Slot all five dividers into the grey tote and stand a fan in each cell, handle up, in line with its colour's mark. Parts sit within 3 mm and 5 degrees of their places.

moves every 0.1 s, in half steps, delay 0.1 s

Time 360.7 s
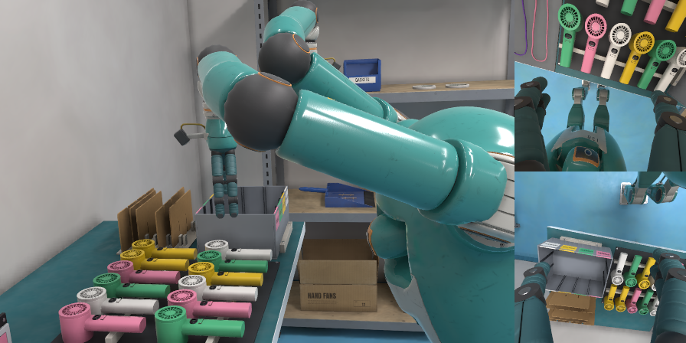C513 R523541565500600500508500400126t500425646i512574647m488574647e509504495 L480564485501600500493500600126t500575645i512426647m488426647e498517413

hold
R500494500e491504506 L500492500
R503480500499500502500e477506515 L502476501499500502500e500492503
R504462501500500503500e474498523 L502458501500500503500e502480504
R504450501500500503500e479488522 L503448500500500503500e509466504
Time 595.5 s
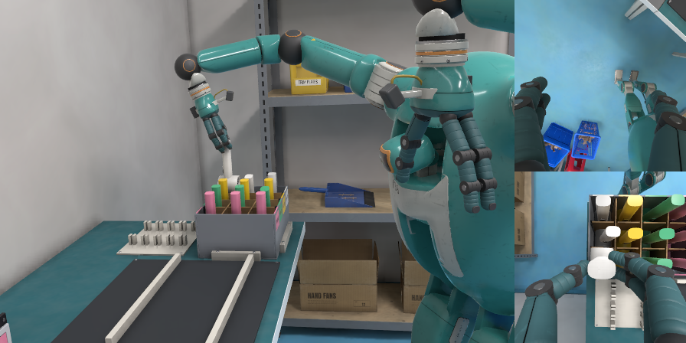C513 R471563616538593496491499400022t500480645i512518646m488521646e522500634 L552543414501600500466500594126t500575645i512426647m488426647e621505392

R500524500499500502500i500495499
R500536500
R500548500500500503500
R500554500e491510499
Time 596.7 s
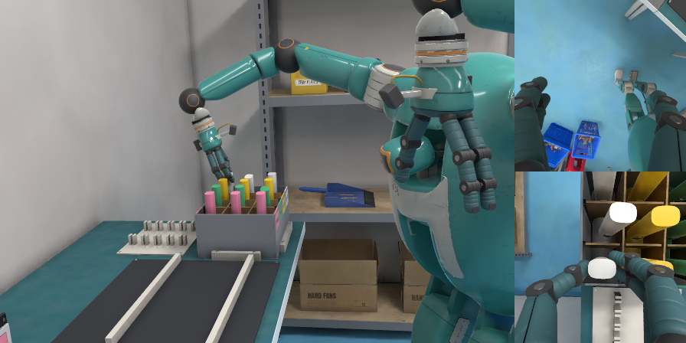C513 R471586616536593495491499400022t500480645i512519646m488521646e519505633 L552543414501600500466500594126t500575645i512426647m488426647e621505392

hold
R500502500t500506498i500497499m500494498
Rt500500501i500499500m500499500
R498502499t500498500i500502500m500502500
Rt500497500i500503500m500503500
Rt500497499i500504500m500504500
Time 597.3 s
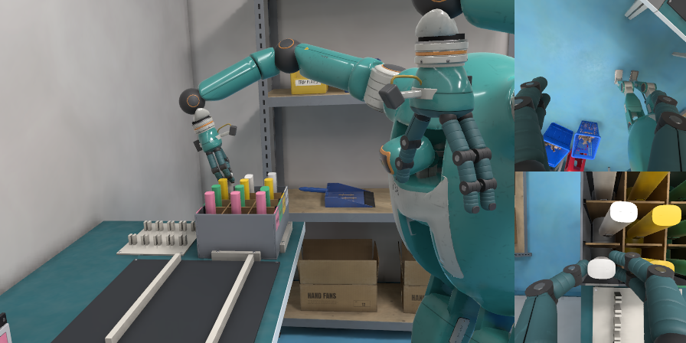C513 R471586615536593495491499400025t500478646i512519646m488523646e519506633 L552543414501600500466500594126t500575645i512426647m488426647e621505392

R502498501t500494500i500507500m500505500
R502490501m500503500
R500480500
R500468500
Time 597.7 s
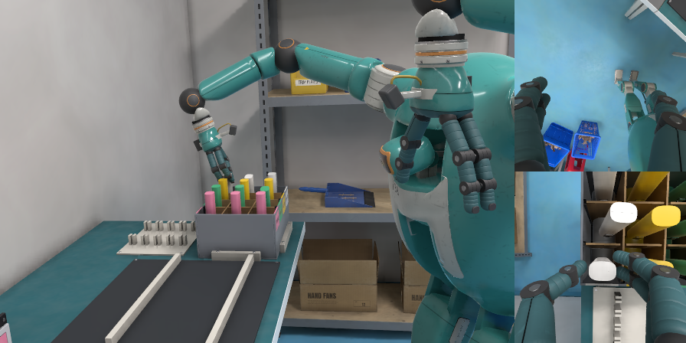C513 R471584616536593495491499400036t500473645i512526646m488527647e519505634 L552544414501600500466500594126t500575645i512426647m488426647e621505392

R501456498502498501500
R504446495502488501500
R509446491500478500500
R513466489501472498500
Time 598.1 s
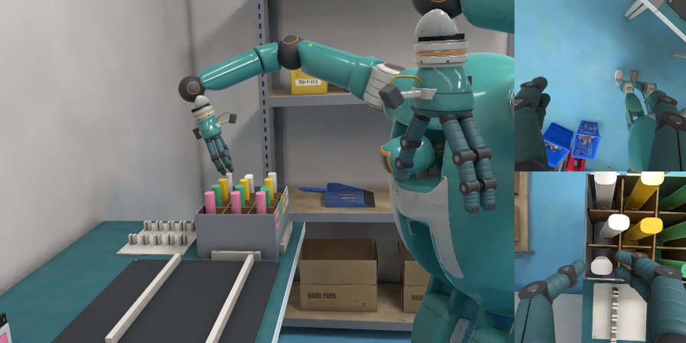C513 R471574615536593498497499400037t500472645i512527646m488527646e522502635 L552543414501600500466500594126t500575645i512426647m488426647e621505392

R514488488501466498500e501490496
R514498488500464497500e501492496
R514498488500464500500e502494497
R514498488501466498500e503494500
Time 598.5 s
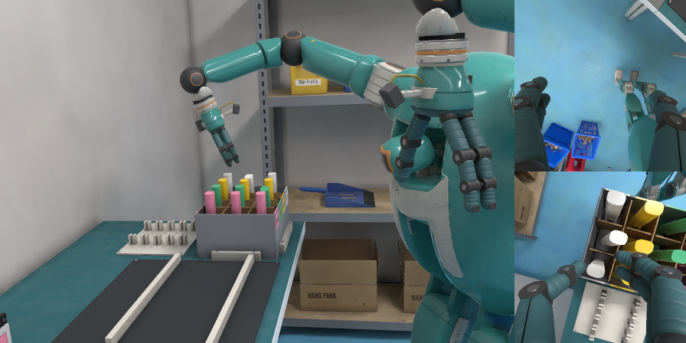C513 R475571613536593508522500403037t500472645i512527646m488527646e523500635 L552543414501600500466500594126t500575645i512426647m488426647e621505392

R514496488501466498500
R515494489500464500500
R517498487500464500500
R515496486500466500500
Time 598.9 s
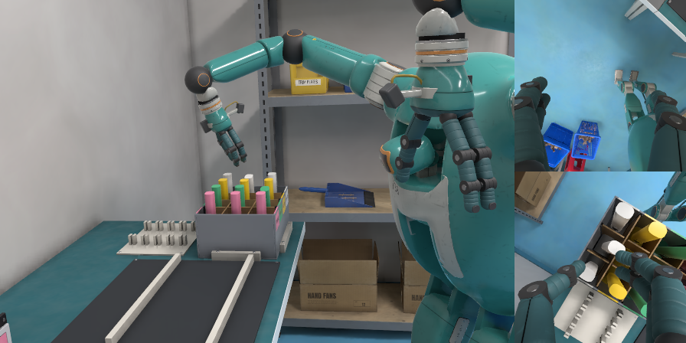C513 R478570610532593518548501412037t500472645i512527646m488527646e524499636 L552544414501600500466500594126t500575645i512426647m488426647e621505392

R515498489501466498500
R515498489501464498500
R517496487500464500500
R517496487500466500500
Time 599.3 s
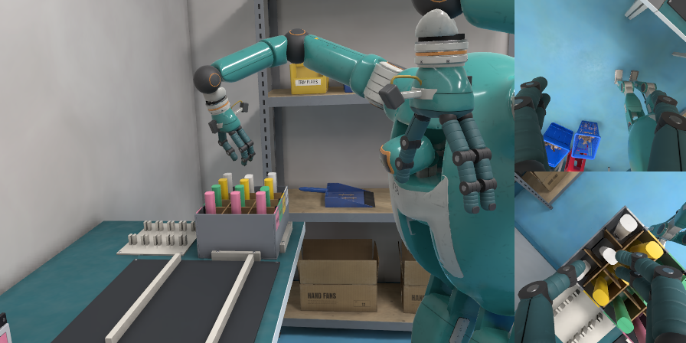C513 R481570608526593527570501429037t500472645i512527646m488527646e525499637 L552544414501600500466500594126t500575645i512426647m488426647e621505392

R515498489501464498500
R513500489501464498500
R513502489498466499500
R507508493498466499500e508494503
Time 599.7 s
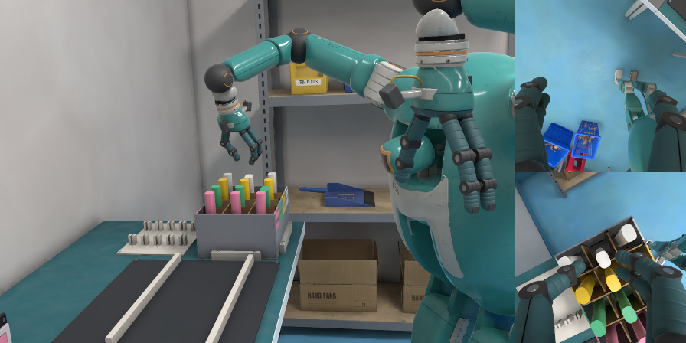C513 R484569606519592533585501448037t500472645i512527646m488527646e526499638 L552544414501600500466500594126t500575645i512426647m488426647e621505392

R505514496501466498500
R504516498501468498500
R502518501500470500500
R502512501500478500500
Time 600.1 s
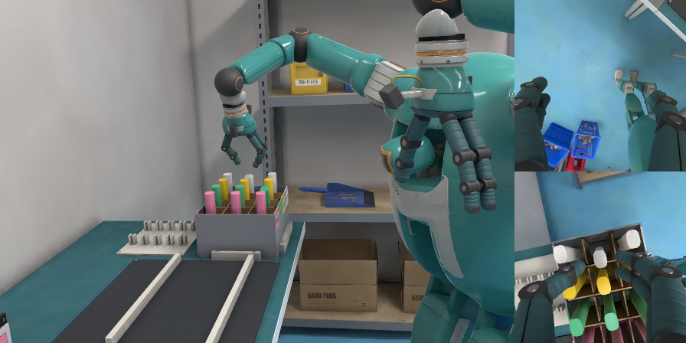C513 R485572605510592538597501474037t500472645i512527646m488527646e527499639 L552544414501600500466500594126t500575645i512426647m488426647e621505392

R500508500500488500500
hold
hold
R500500500500500500500
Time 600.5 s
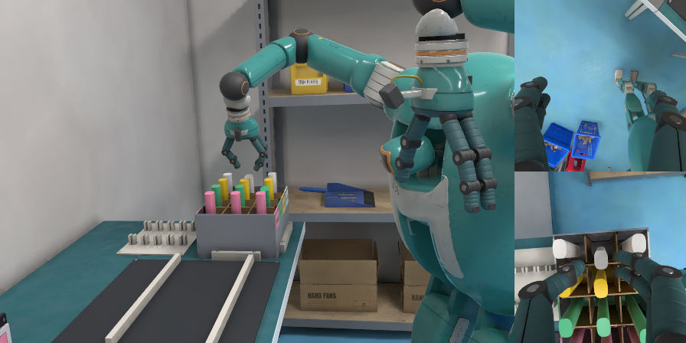C513 R485574605506592538598501482037t500472645i512527646m488527646e528499639 L552543414501600500466500594126t500575645i512426647m488426647e621505392

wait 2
R502508501
R502518504
R503526507
R503530507
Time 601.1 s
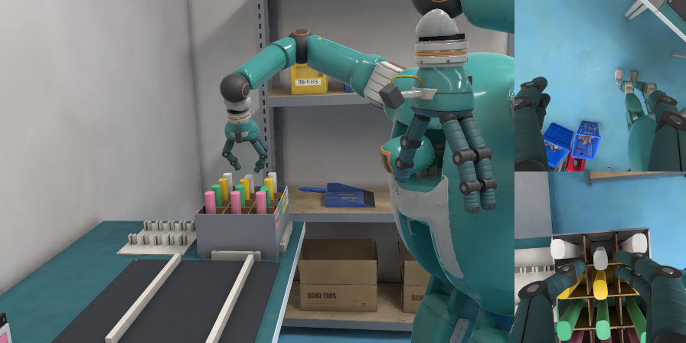C513 R485576606506592538598501482037t500472645i512527646m488527646e527500639 L552544414501600500466500594126t500575645i512426647m488426647e621505392

R502530504
R502530504
R499524504
R500520503
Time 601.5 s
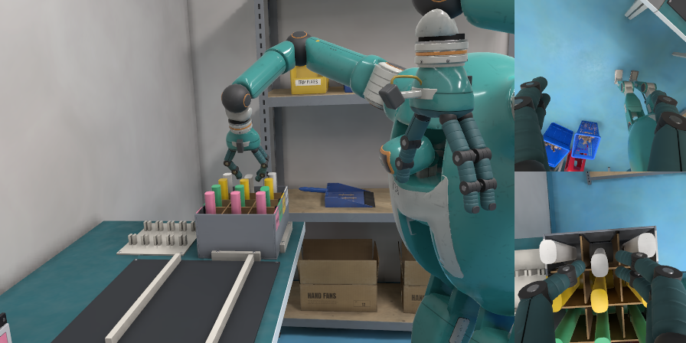C513 R486583607507592538598500482037t500472645i512527646m488527646e526502639 L552544414501600500466500594126t500575645i512426647m488426647e621505392

hold
hold
R500500500
hold
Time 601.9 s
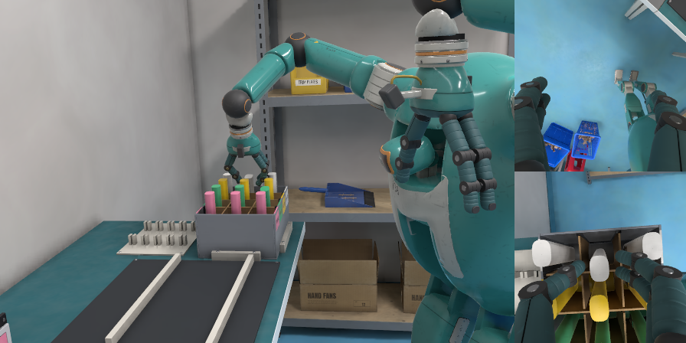C513 R486585607506592538598501482037t500472645i512527646m488527646e526502639 L552543414501600500466500594126t500575645i512426647m488426647e621505392

Rt500504500i500496500m500496500
Rt500512500i500489500m500488500
R500502500t500512500i500489500
Rt500508500i500492500m500492500
Rt500504498i500497499m500497499
Rt500508497i500495498m500494498
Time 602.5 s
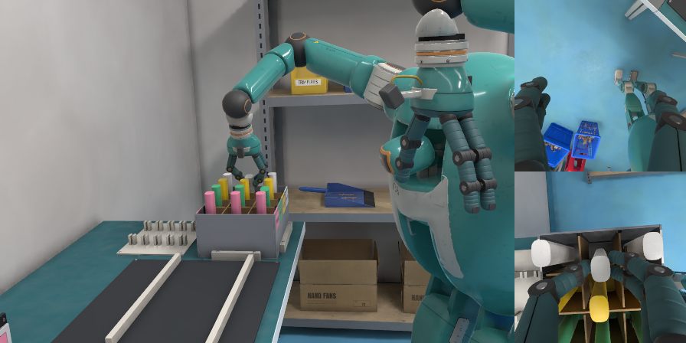C513 R486585607506592538598501482018t500482645i512517646m488518647e526502639 L552544414501600500466500594126t500575645i512426647m488426647e621505392

Rt500513494i500492496m500491496
Rt500512495i500492497
Rt500512495i500491497m500490496
R500498503497498500500m500490497
R501498506496498502500
R500496507494500501500
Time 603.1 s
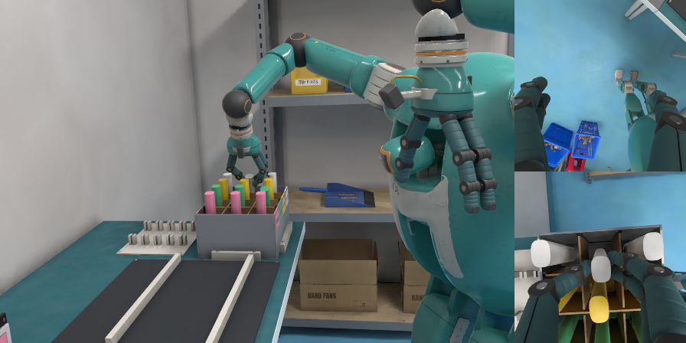C513 R486585608506593537598501483016t500483645i512517646m488517646e527502640 L552544414501600500466500594126t500575645i512426647m488426647e621505392

R501496508494500501500
R501496508494498501500
R501496508493498500500
R500496510492500501500
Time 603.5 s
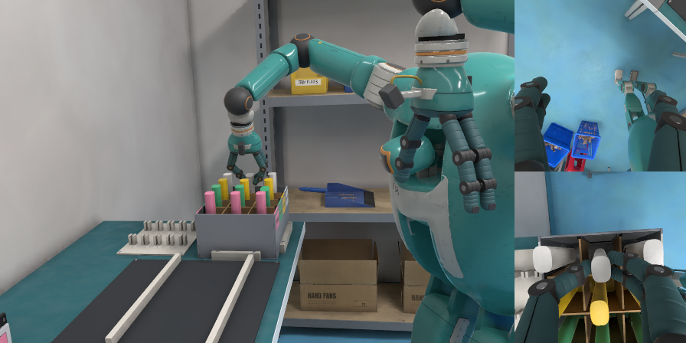C513 R486585609505594533599500484016t500483645i512517646m488517646e531503643 L552543414501600500466500594126t500575645i512426647m488426647e621505392

R500496510493498503500
R501496508494498501500
R501496508494498501500
R501496508494500501500
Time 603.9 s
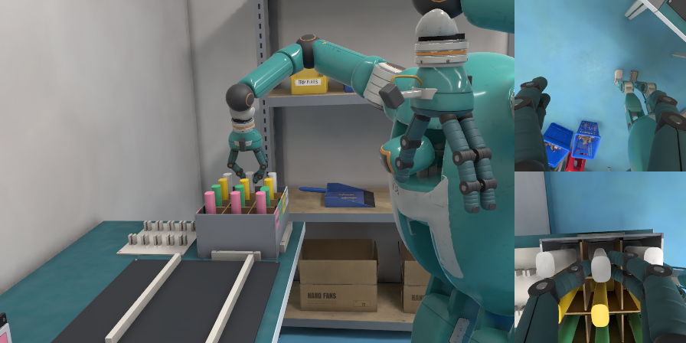C513 R486584611504596528599501484016t500483645i512517646m488517646e535504646 L552543414501600500466500594126t500575645i512426647m488426647e621505392

R503496507494500501500
hold
hold
hold
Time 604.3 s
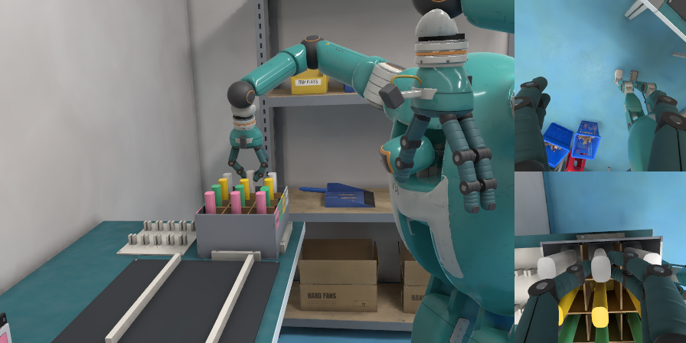C513 R486583612503597525599501484016t500483645i512517646m488517646e537504647 L552543414501600500466500594126t500575645i512426647m488426647e621505392

R497500500500502497500
R494502501499506494500
R497504500
R500506500
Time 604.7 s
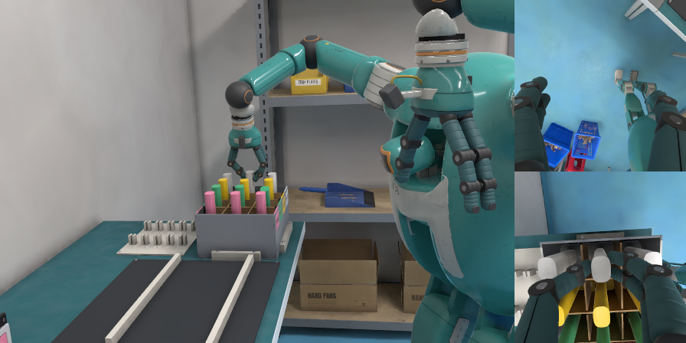C513 R486584612506597524598499483016t500483645i512517646m488517646e536504646 L552543414501600500466500594126t500575645i512426647m488426647e621505392

R500504500
hold
hold
R500498500497500500500
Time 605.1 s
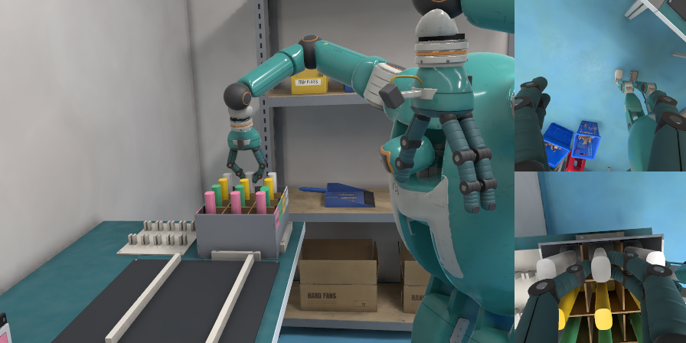C513 R486584612506597524598498482016t500483645i512517646m488517646e535504646 L552543414501600500466500594126t500575645i512426647m488426647e621505392

hold
R502498501497500500500
hold
R500500500
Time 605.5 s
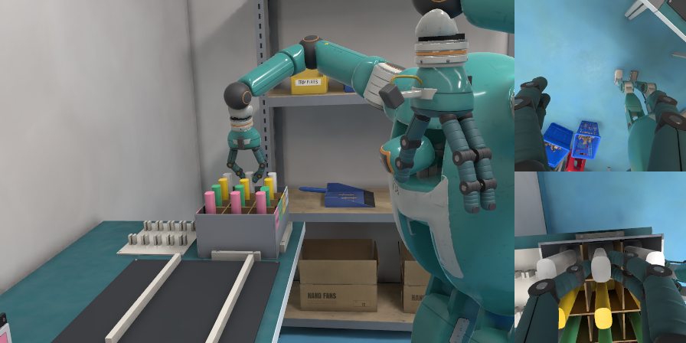C513 R486584613506597522598498482016t500483645i512517646m488517646e536504647 L552543414501600500466500594126t500575645i512426647m488426647e621505392

hold
hold
R500502500t500508497i500494498m500492497
R500504500t500503499i500498499m500497499
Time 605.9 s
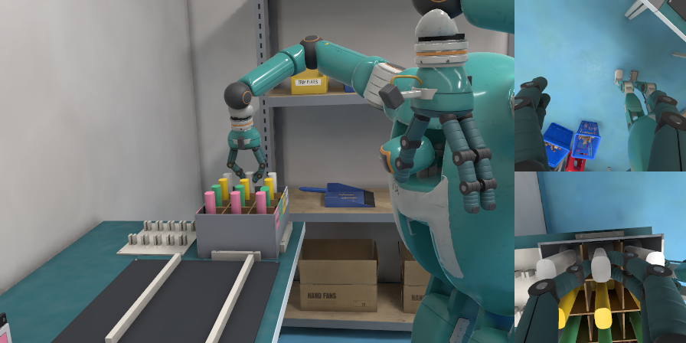C513 R486584612506597522598498482016t500483645i512517646m488517646e536504647 L552544414501600500466500594126t500575645i512426647m488426647e621505392

Rt500499500i500501500m500501500
Rt500498500i500502500m500502500
Rt500497500i500503500m500503500
Rt500496500i500504500m500504500
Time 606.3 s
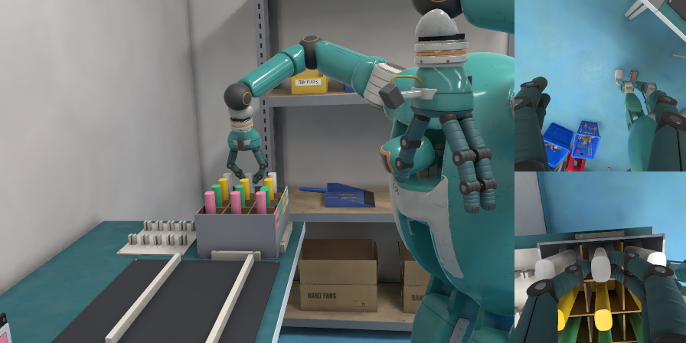C513 R486585612506597522598498482021t500481645i512519646m488519646e536504647 L552543414501600500466500594126t500575645i512426647m488426647e621505392

R500492500t500492500i500508500m500508500
R500482500t500492500
R500468500
R499458494
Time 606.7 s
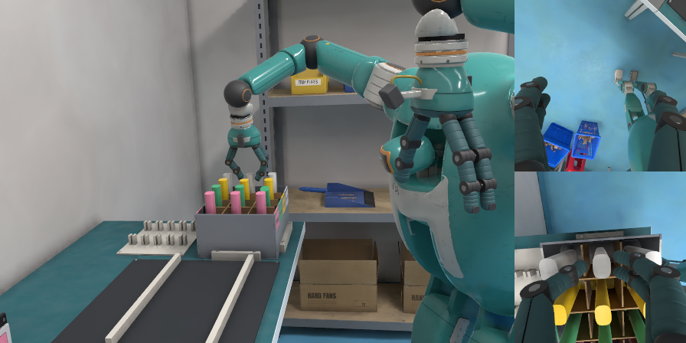C513 R486582613506597522598498482035t500473645i512525646m488526647e537504647 L552544414501600500466500594126t500575645i512426647m488426647e621505392

R495446472502498501500
R489440447502496501500
R485460428504494501500e455474460
R486488423504494501500e449470451
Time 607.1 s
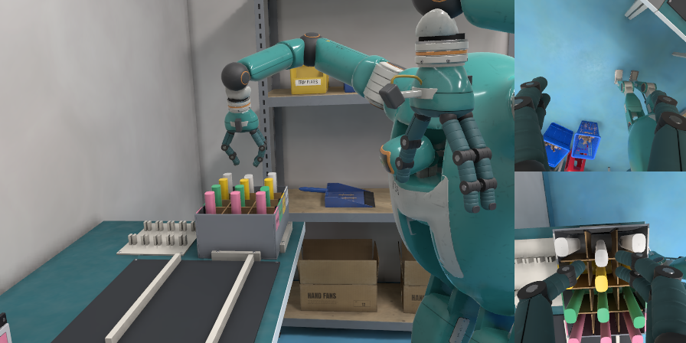C513 R484570602504597524599499485038t500472645i512527646m488527647e532500643 L552544414501600500466500594126t500575645i512426647m488426647e621505392

R489510450502494501500
R496520482
R501516498
R502508501500500500500
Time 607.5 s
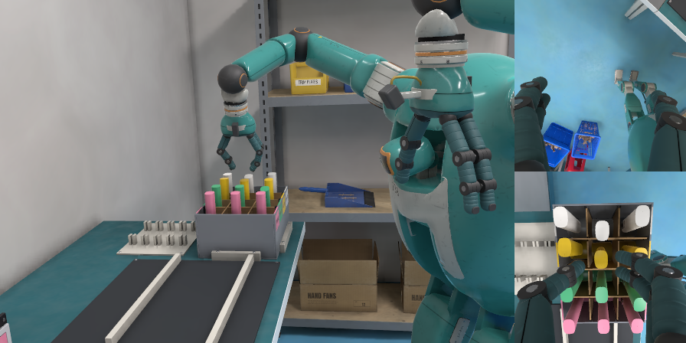C513 R483573596503597525599500487038t500472645i512527646m488527647e527498638 L552543414501600500466500594126t500575645i512426647m488426647e621505392

hold
R500500500
R500500500
R500508500
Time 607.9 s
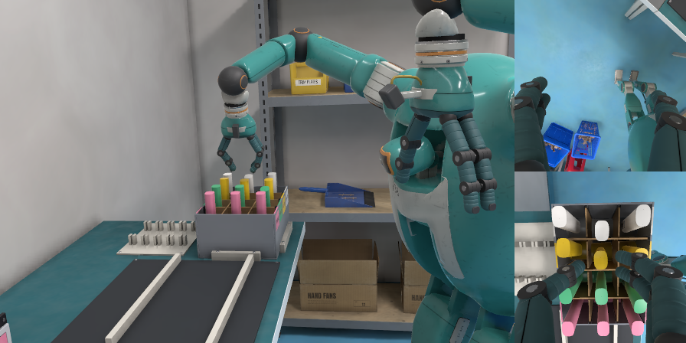C513 R483573596503597526599500487038t500472645i512527646m488527647e527498638 L552544414501600500466500594126t500575645i512426647m488426647e621505392

R500518500
R500528500500500503500
R500532500
R502532501
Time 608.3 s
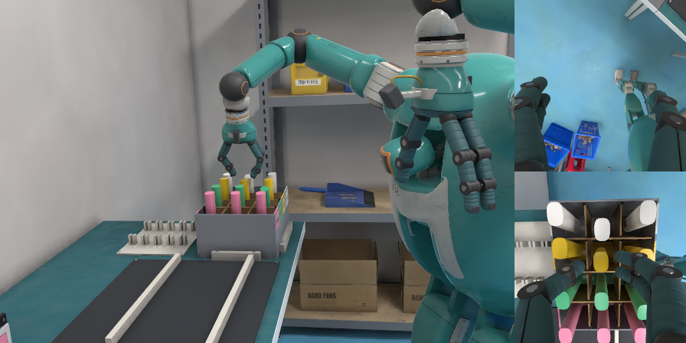C513 R483579596502597526599501487038t500472645i512527646m488527647e526500638 L552544414501600500466500594126t500575645i512426647m488426647e621505392

R502530501
R500526500
R500520500
R500512500
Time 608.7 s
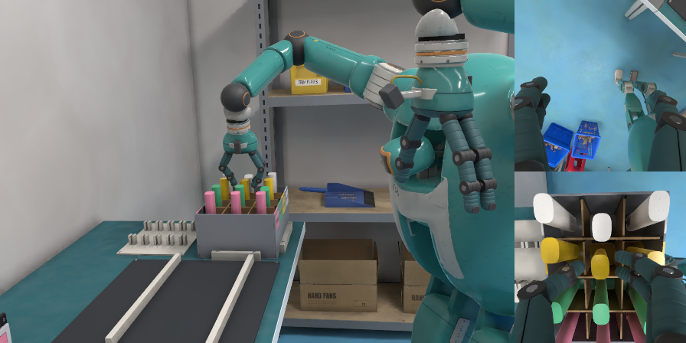C513 R483584596502597526599501487038t500472645i512527646m488527647e524501637 L552544414501600500466500594126t500575645i512426647m488426647e621505392

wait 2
R500500500t500503500i500497500m500496500
R500502500t500511500i500489500m500488500
hold
Rt500511500i500489500m500489500
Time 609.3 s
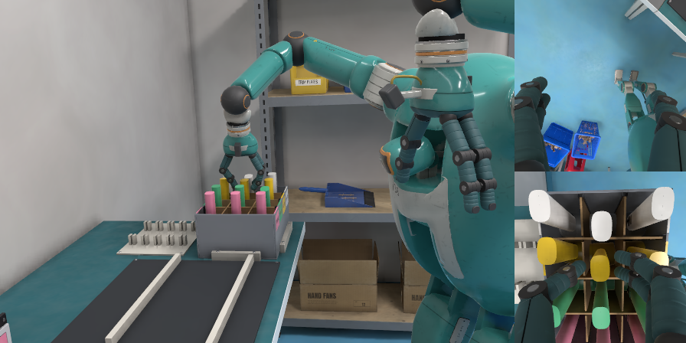C513 R483585596502597526599501487032t500475645i512524646m488524647e524501637 L552543414501600500466500594126t500575645i512426647m488426647e621505392

Rt500503499i500498499m500497499
Rt500506498i500496499m500495498
Rt500511495i500493497m500491496
Rt500512495i500492497
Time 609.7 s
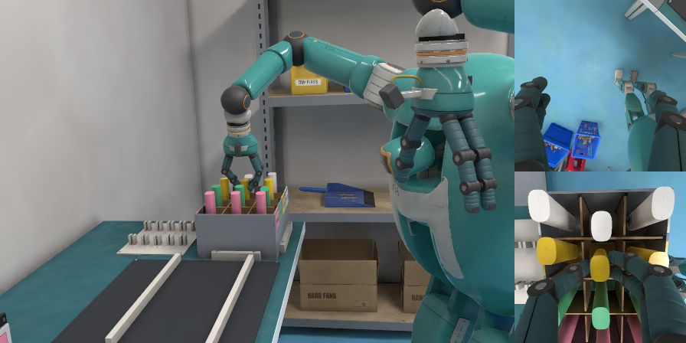C513 R483585596502597526599501487018t500482645i512517646m488517647e524501637 L552544414501600500466500594126t500575645i512426647m488426647e621505392

R502496501500502500500t500512495i500491497m500490496
R502492501m500490497
R503490502500504500500t500511496
R503492502
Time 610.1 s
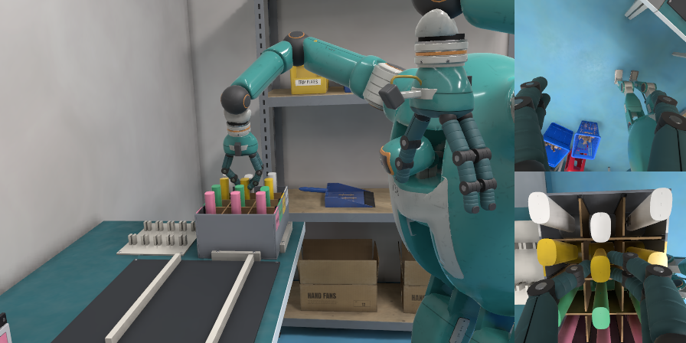C513 R483584596503597526599501486016t500483645i512516646m488516646e525501637 L552543414501600500466500594126t500575645i512426647m488426647e621505392

R502494501500502500500
hold
hold
hold
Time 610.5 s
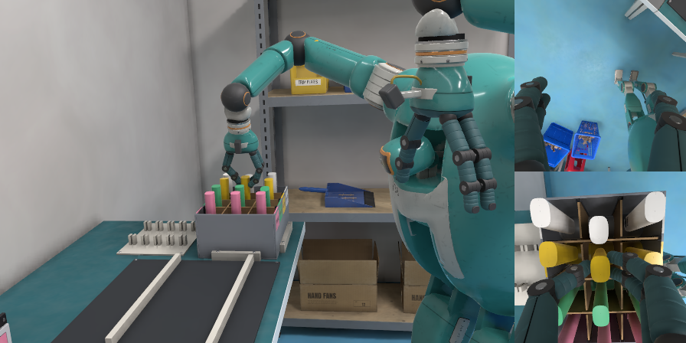C513 R484583596503597525599501485016t500483645i512516646m488516646e525501638 L552543414501600500466500594126t500575645i512426647m488426647e621505392

R500502500498500499500t500509497i500493498m500492497
R500506500495500496500t500508498i500495499m500493498
R499506502t500507498m500494498
R497504500t500506498i500496499
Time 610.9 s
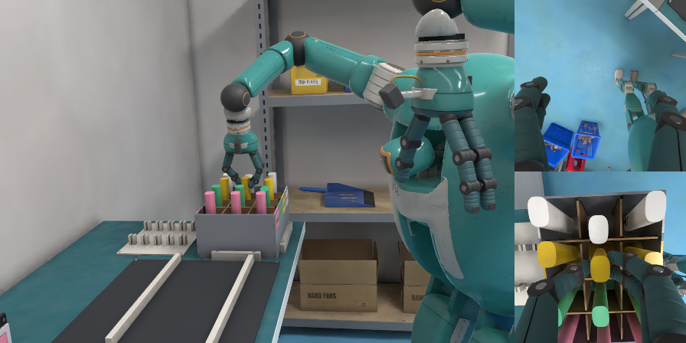C513 R484584596504597524599499485016t500482645i512516646m488516646e525501638 L552543414501600500466500594126t500575645i512426647m488426647e621505392

Rm500495498
Rt500505498
hold
Ri500497499
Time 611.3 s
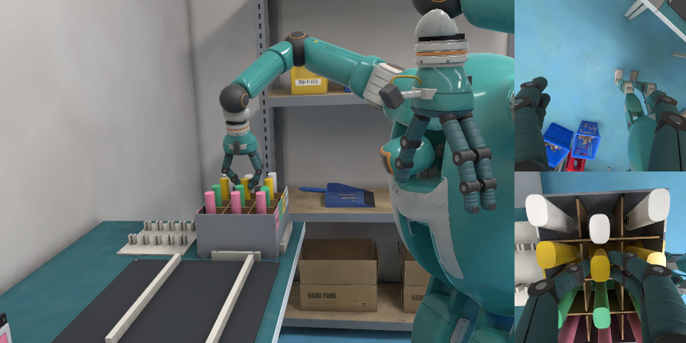C513 R483585596504597523599499485017t500482645i512517646m488517646e525501638 L552544414501600500466500594126t500575645i512426647m488426647e621505392

Rm500496499
R503498500502500501500
R503498500503498502500
hold
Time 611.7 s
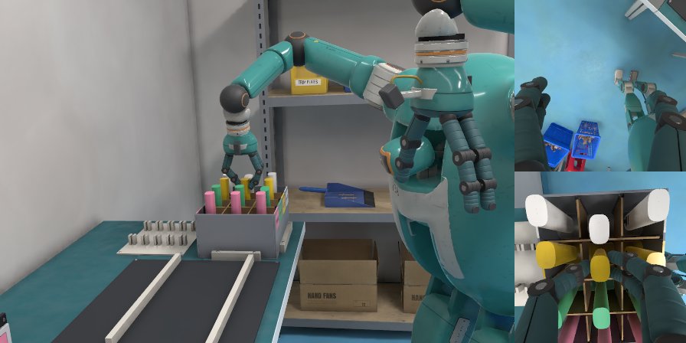C513 R484585596504597524599500485017t500482645i512517646m488517647e525501638 L552544414501600500466500594126t500575645i512426647m488426647e621505392

R500500500t500505499
hold
hold
R500502500t500502499i500498499m500498499
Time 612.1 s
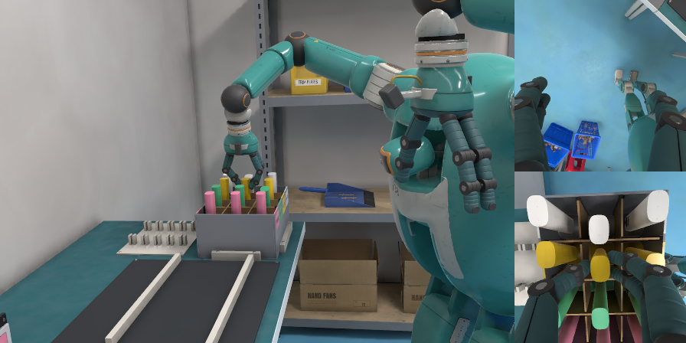C513 R484585596503597525599500485017t500482645i512517646m488517647e525501638 L552544414501600500466500594126t500575645i512426647m488426647e621505392

Rt500500499i500499500m500499500
Rt500498500i500502500m500502500
R500500500t500497500i500503500m500503500
Rt500497500i500505500m500505500
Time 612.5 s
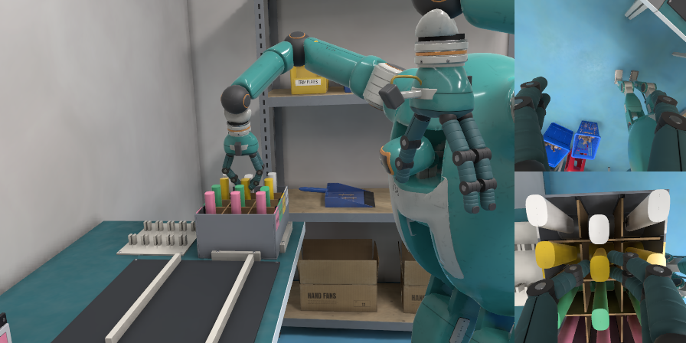C513 R484585596503597525599500485020t500480645i512518647m488518647e525501638 L552544414501600500466500594126t500575645i512426647m488426647e621505392

Rt500493500i500508500m500509500
Rt500493500i500508500
hold
hold
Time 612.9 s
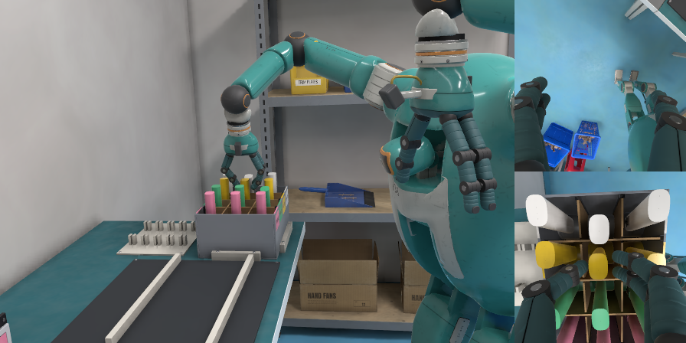C513 R484585596503597525599500485035t500473646i512525646m488526647e525501638 L552544414501600500466500594126t500575645i512426647m488426647e621505392

hold
R499500502500502500500t500505500i500496500m500495500
R498502503500504500500t500512500i500488500m500487500
R498502503t500512500
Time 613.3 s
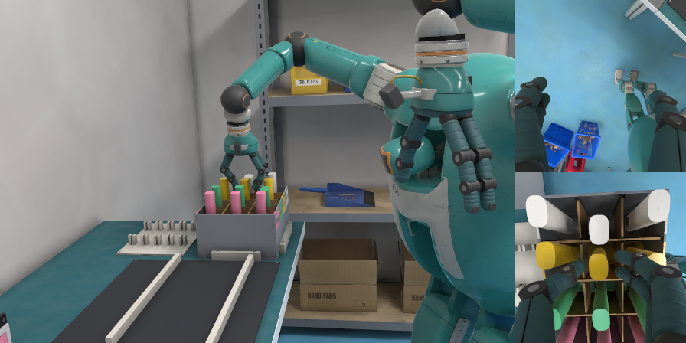C513 R484585597504597525599500484030t500476646i512524647m488523647e525501638 L552544414501600500466500594126t500575645i512426647m488426647e621505392

Rt500505500i500495500m500496500
Rt500504498i500497499m500496498
Rt500507497i500496498m500495497
Rt500509496i500494498m500493497
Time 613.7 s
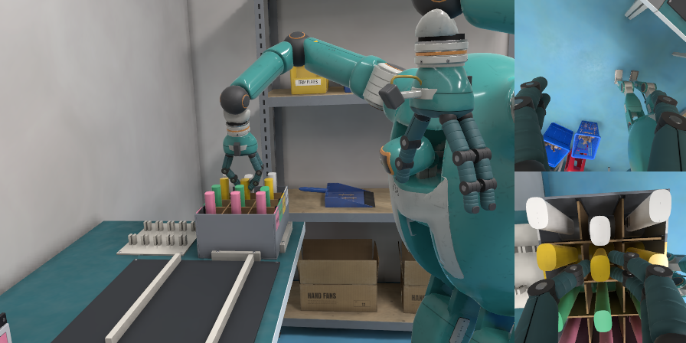C513 R483585597504597525599500484019t500482645i512518646m488517647e525501638 L552544414501600500466500594126t500575645i512426647m488426647e621505392

Rt500508497
R501496498
R502492497
hold
